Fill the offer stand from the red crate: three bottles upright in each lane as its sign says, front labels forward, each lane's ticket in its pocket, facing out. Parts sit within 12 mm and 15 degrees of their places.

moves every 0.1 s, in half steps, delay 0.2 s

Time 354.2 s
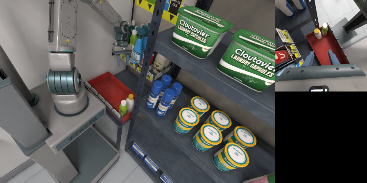C548 R503656440512594468405501469049e442543422

R515584402494546500500
R514580409494540500500e565552539
R514574415494534500500
R513568425496530502500
R512560435496526502500
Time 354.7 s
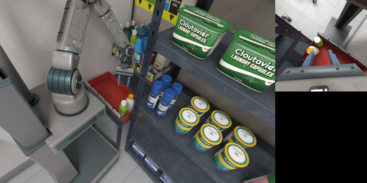C548 R507678414497592460401501511049e455555432

R511550447497520500500
R507540460497514500500
R504528479500508500500
R503516491
hold
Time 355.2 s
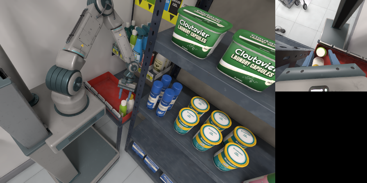C548 R510692399487590459405501531049e471566436

R499502501500500500500
hold
R500500500
hold
hold
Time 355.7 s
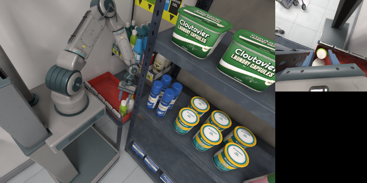C548 R510695398487590459406501533049e474567436

R500510500
R500522500
R501532501
R501534501
R499528501
R500520500
R500510500
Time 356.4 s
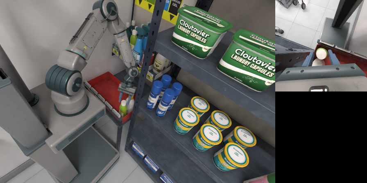C548 R510701398487590459405501533049e477573438

R500504500
hold
R500500500500500500460
R500500500500500500460
R500500500500500500465
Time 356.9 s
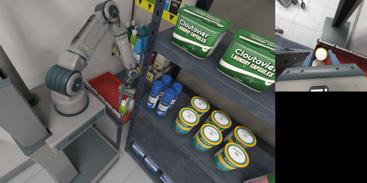C548 R510703398487590459406501533049e478574438

Re497504503
hold
hold
R500486500
R500470500
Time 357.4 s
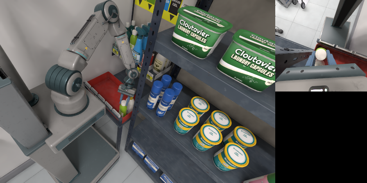C548 R510703398487590459406501533034e477574439

R500444500
R501420499
R501396499e445428471
R500380500
R499368501
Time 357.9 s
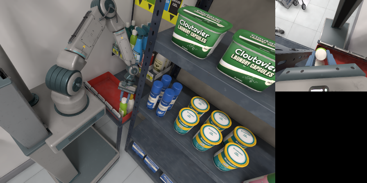C548 R510693398487590459405501533034e473566436

R500364503
R498368517e430426440
R494376538
R489384564499498499500
R489390580
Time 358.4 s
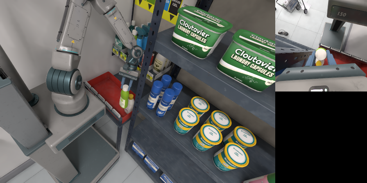C548 R509658400486590459406501533034e453542420

R488400592500498500500e458480475
R487408602500498500500e467492491
R485418609500496500500e475504507
R486424615
R486432621500496500500
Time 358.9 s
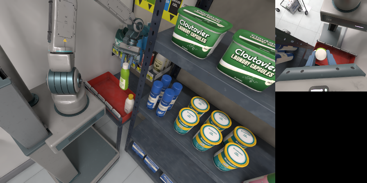C548 R506632422487590458405501531034e443537414

R490438625
R492446626500496500500
R494452626
R497460626e525558561
R501466622500498500500e536568564
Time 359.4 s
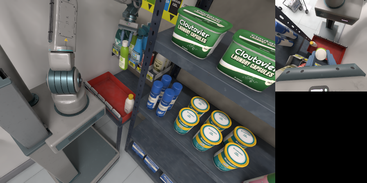C548 R503617449488590458404501529034e443543421

R508478612500496500500e547574561
R513486600
R515494572
R514500543
R512504525
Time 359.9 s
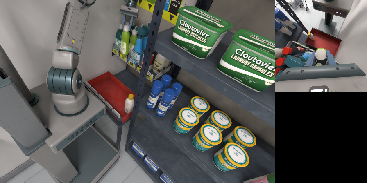C548 R503609479490590457404502526034e453560436

R511506524500498500500e541522506
R512506525e559512492
R513508521e567510486
R515512516e566512485
R512510511e546512489
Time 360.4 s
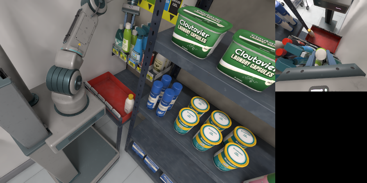C548 R505610488491589456403502525034e464567439

R504504507503500503500e521506495
Re504502498
hold
hold
hold
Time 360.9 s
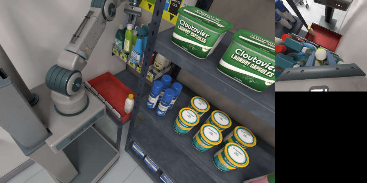C548 R508612490490590458403501526034e474569437

R501514499
R503530500
R504542504
R506544505
R504542504
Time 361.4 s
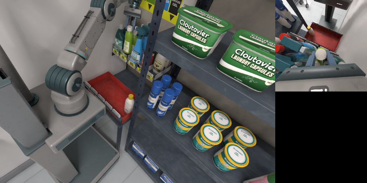C548 R508616490490590458403501525034e473569438

R501536501
R500524500
R500516500
hold
R500504500500500500510
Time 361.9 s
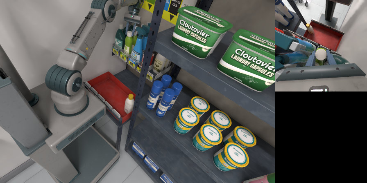C548 R509626491490590458403501525034e473571439

hold
hold
hold
hold
hold
hold
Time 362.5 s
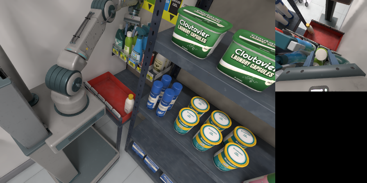C548 R509626491490590458403501525044e474571439

hold
R501486499
R501470499
R501450499
R497440497500502500505
R484444493501516499500
R471460487504532498500
R461476474506548497500
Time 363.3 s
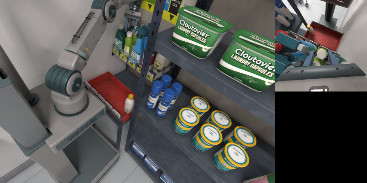C548 R509618491490590458403501526049e474571438

R461490466508560494500
R463504457510572493500
R470518453511580491500
R478530447510588490500
R485540442507594487500
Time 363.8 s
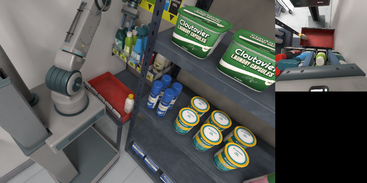C548 R501613485477593471423501564049e468553427

R495550438505600486500
R501560435502602486500e458452439
R512568432500604486500
R516572430495606485500
R522576427492606485500
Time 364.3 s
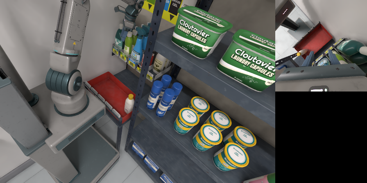C548 R498624470475597499495500600049e458536409

R527580424491606486500
R530584424491604489500
R533588424490600490500
R534588422487596493500
R534588422486592495500
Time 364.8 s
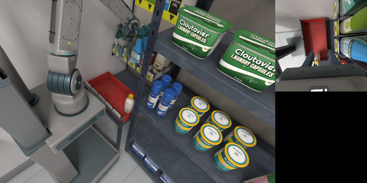C548 R504646450493599510582500557049e453533405

R534588425487586496500e515544566
R533586427487580499500
R532584431489572500500
R530582435490564502500
R529578440492556503500
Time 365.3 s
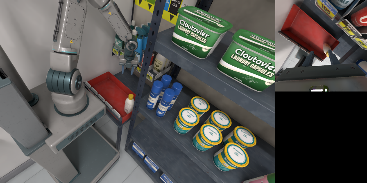C548 R512666433500600502600500491049e456541417

R528572444492550503500
R524564451493544504500
R520558458494538503500
R516548465496530504500
R510540474497520503500
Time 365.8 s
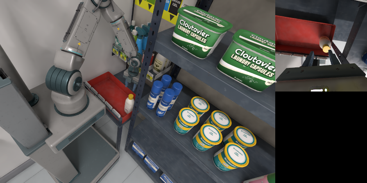C548 R519685418497600495583500445049e470555429

R507526487499512501500
R504514496
hold
hold
hold
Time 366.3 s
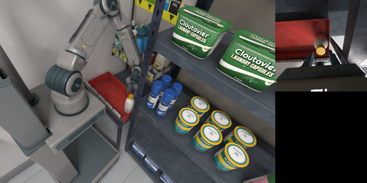C548 R522694413494600494573500432049e479563431

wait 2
R497512500
R497524500
R499532499
R500532500
R499528501
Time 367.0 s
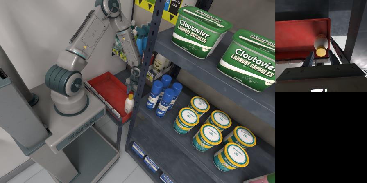C548 R522697413494600494573500432049e480565432

R500520500
R500510500
hold
hold
R500500500500500500460
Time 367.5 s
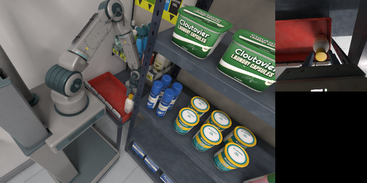C548 R522702413494600494573500432049e483569433

R501500499500500500460
R501500499500500500461
R500500500
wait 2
R500486500
R500470500
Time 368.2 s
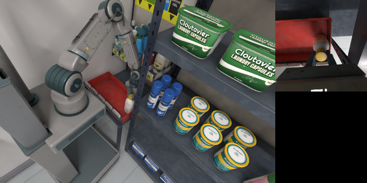C548 R522702413494600494573500432035e483569433

R500444500
R500418500
R503392500
R501376499
R500368500
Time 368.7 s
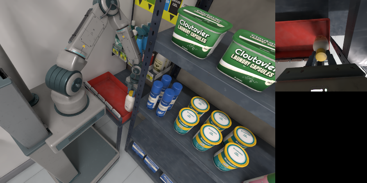C548 R522690413494600494573500432035e478562431

R499364501500496500500e422430455
R502366507500482500500e426436450
R503372514501462499500
R508380521501442499500
R514386524500426500500
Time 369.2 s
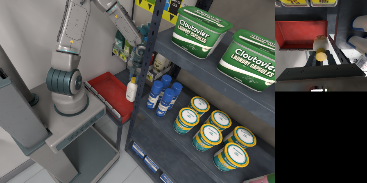C548 R521658413494600493578500438035e459544420

R519394526500412500500
R525402526501404499500
R528410529501398499500
R531416531500396500500
R534424534500394500500
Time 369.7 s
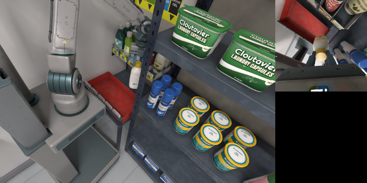C548 R526629420502599490599499513035e451530400

R538432535501392501500
R541440535501392501500
R542448537500392500500
R544456538501392499500
R544464538501392499500
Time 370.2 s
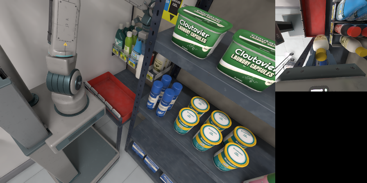C548 R536613428509599494548501588035e456528393

R545474537500394500500
R546484535500398500500
R545492534500406500500
R543498530500416500500
R539504526500430500500e539522526
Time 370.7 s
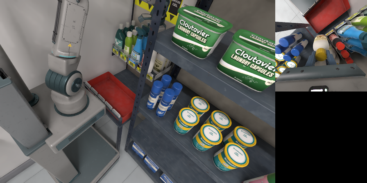C548 R546607437510599503469501595035e463530395

R536510523500446500500
R529516519501470499500
R520518516
R510510510500498500500
hold
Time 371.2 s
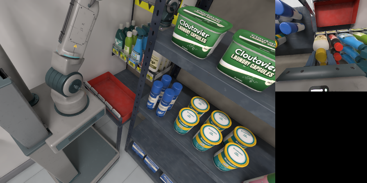C548 R555611443509599507429501571035e473535400

R499496499
hold
hold
hold
R500510500
R501526501
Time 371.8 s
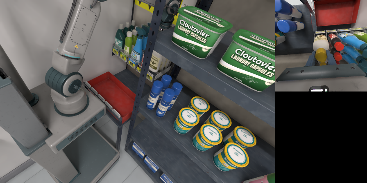C548 R556612444508599507429501571035e474536402

R503542506
R506544505
R503540503
R501534501
R499522501
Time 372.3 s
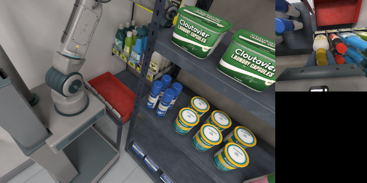C548 R557620445508599507429501571035e476538404

R499512501
R500504500
R500504500500500500510
hold
R500504500
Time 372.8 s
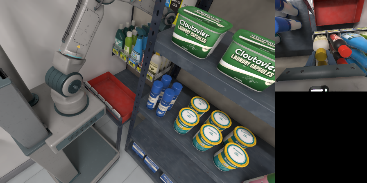C548 R557625446508599507429501571035e477539405

hold
hold
hold
hold
hold
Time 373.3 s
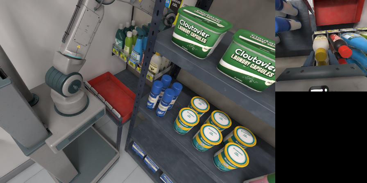C548 R557626446508599507429501571045e477540405

R500486500
R500470500
R500450500
R497440497500500500530
R481444491501500499500
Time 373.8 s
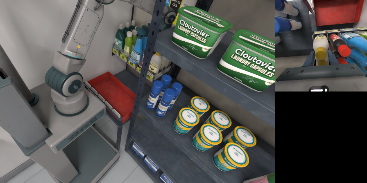C548 R557623446508599507429501571045e477539405

R460456482504500496500
R435470472505500494500
R422480466507500493500
R414492461507500493500
R411498458507500493500
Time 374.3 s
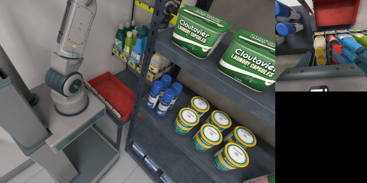C548 R550611442511599509429501571075e469532396

R409502456507500493500
R414506458507500493500
R424508462505500494500
R437506465504500496500
R458504475
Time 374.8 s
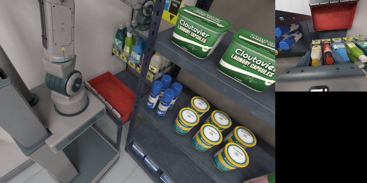C548 R528611432518597516429501571075e453522373

R475502482
R490500490
hold
hold
R501500501
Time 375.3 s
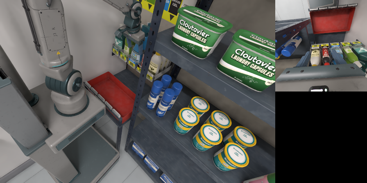C548 R518612426520596518429501571075e448521360

hold
hold
hold
hold
hold
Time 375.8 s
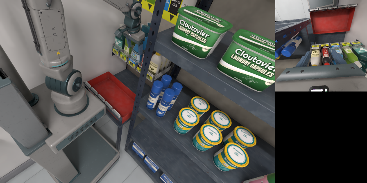C548 R518612426519596518429501571075e448521360

hold
hold
hold
hold
hold
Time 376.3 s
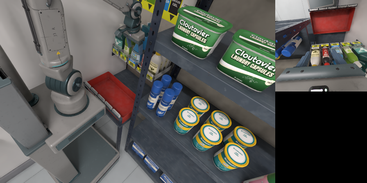C548 R518612426519596518429501571075e448521360

done
